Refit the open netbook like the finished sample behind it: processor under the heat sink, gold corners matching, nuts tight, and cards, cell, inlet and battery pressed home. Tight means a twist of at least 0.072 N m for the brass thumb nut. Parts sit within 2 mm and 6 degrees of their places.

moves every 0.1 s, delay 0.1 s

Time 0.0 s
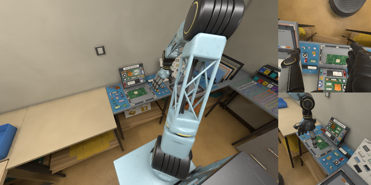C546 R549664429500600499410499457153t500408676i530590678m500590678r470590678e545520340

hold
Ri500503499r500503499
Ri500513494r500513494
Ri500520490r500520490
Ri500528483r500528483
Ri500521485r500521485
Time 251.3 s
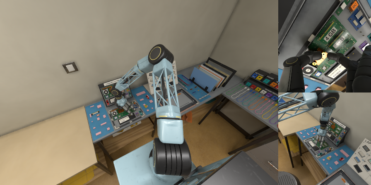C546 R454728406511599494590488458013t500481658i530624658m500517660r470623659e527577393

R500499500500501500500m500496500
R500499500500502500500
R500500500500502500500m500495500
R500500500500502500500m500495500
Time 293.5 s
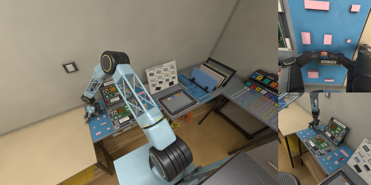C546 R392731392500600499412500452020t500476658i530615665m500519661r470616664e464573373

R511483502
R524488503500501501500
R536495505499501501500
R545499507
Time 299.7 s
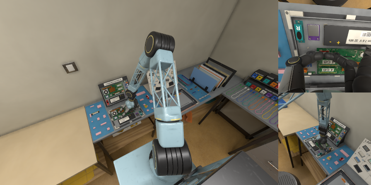C546 R476731404496600497412495453000t500486658i530624657m500507660r470624657e519555381

R499511499500500500500t500504501m500499500
Rt500499500m500499500r500499501
Ri500499501r500498502
R499509499t500498501i500498501r500497503
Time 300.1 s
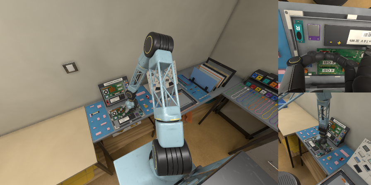C546 R476731404496600498412495453000t500488657i530624657m500508659r470624657e518556381

hold
R500507499i500499501r500498502
R500501500t500497502i500501499m500503502r500499500
R500495500t500492502i500501499m500510502r500502498
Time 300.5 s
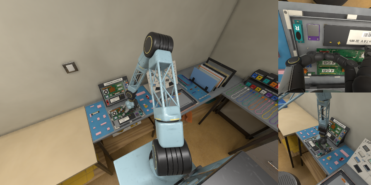C546 R476732404496600498412495453000t500487655i530623659m500507658r470622659e518556381

R500490500t500489503i500501499m500514502r500503497
R501488500500501500500t500490501i500505496m500512500
R505491501500505501500i500505496m500507500
R511495504500511502500t500497500r500501499
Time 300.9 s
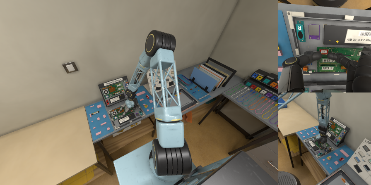C546 R476728404496600497411495454018t500478658i530622659m500519660r470624658e520553379

R519497507501516502500
R523499509501521503500
R527500510501525504500
R530501512501528504500i500502498
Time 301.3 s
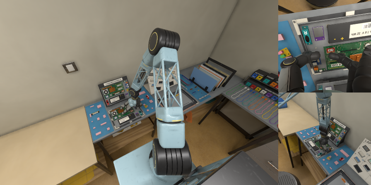C546 R484727406492600500403493476024t500475658i530623658m500522660r470624657e525551378

R531500512501529504500
R531500512501529504500
R532500512501529504500
R531500512502528504500
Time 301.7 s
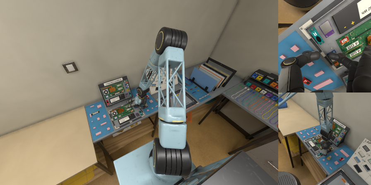C546 R497727412488599505403487519024t500475658i530623659m500522660r470624657e532549376

R529500511502527504500
R526500509501525504500
R523500508501521503500
R518500507501516502500
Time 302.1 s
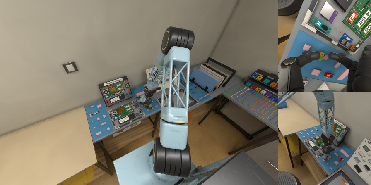C546 R509727416485598513420481556024t500475658i530623659m500522660r470624657e539549375

R511500505501511501500
R508500503500507501500
R504500501500504501500
R501500500500501500500
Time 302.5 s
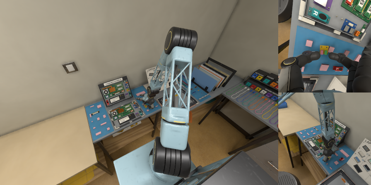C546 R515727419486598516432478570024t500475658i530623659m500522660r470624657e542549375

hold
hold
R500504501
R499508502
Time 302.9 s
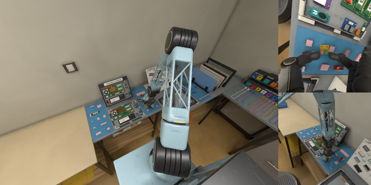C546 R516727419486598517433478571024t500475658i530623659m500522660r470624657e542549375

R498509503499500500500
R499507502
R500504500
hold
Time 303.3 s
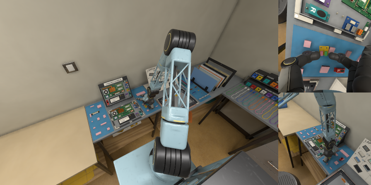C546 R515730420486598516433479571024t500475658i530623659m500522660r470624657e541552377

hold
Rt500502500i500502498m500498500
Rt500505500m500495500
Rt500505500
Rt500504500m500495500
